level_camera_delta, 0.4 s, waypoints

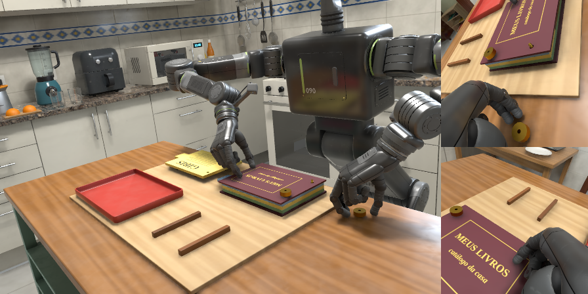R 24 339 923, 40 88 -26, -54 0 -84, 33, tips 15 14 125, 15 80 126, 6 44 74, -10 40 67, -22 39 60. L 243 379 715, 0 100 0, 98 0 -22, 38, tips 15 -20 124, 24 -73 125, 6 -73 125, -10 -40 66, -22 -40 58. Base. Camera 395, -3 29 96, 99 12 0

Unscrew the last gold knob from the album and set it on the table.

R500505500500500500499t497500500i501500500m500500500r500500500l500500500 L500483499500505500500t500500500i500500500m500500500r500500500l500501501
